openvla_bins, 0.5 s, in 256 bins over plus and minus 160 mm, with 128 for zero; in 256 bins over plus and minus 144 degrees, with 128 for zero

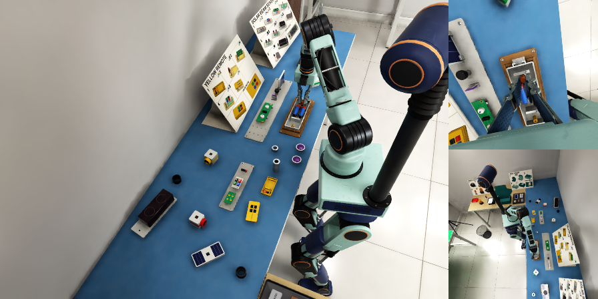R 391 -250 1690, 8 63 77, 91 28 -32, 13. Base. Camera 2036, -8 -63 -77

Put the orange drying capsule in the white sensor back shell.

129 133 134 128 128 128 18 128 128 128
